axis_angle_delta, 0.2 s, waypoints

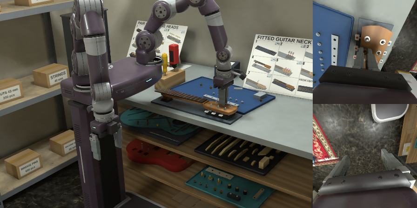R 300 -338 86, 0 0 -100, 0 100 0, 94. L 387 305 70, -1 0 -100, -1 -100 0, 12. Base. Camera 1237 -1153 767, -60 70 -39, 77 64 -5

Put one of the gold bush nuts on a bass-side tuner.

right position: 0.0 0.0 0.0; rotation: -0.65 0.75 -0.09 0.1
left position: 0.1 0.1 -0.4; rotation: 0.43 0.61 -0.66 0.2; gripper: 0.8
base: 0.0 0.0 0.0
